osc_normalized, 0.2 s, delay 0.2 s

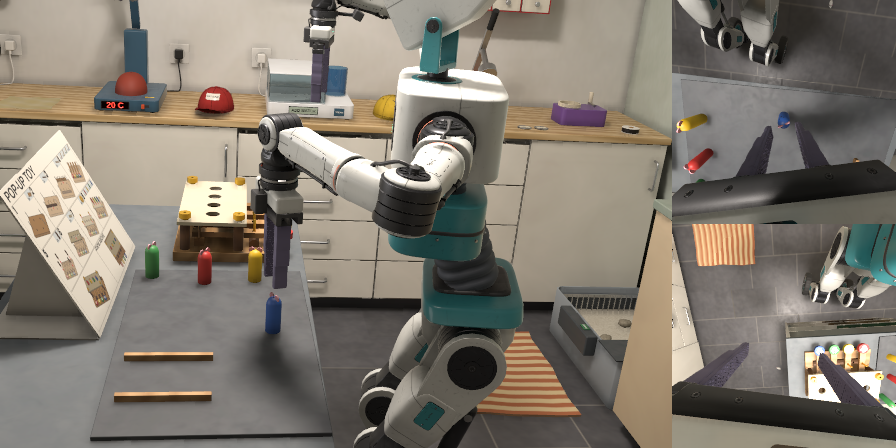R 346 -372 312, 0 0 -100, 0 100 0, 128. L 326 335 119, 0 0 -100, -45 89 0, 42. Base. Camera 128 1598 693, 7 -94 -35, -99 -10 7

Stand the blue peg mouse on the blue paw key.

[0.000, 0.000, 0.000, 0.000, 0.000, 0.000, -1.00, 0.002, -0.001, -0.124, 0.000, 0.000, 0.000, 0.34, 0.000, 0.000, 0.000]
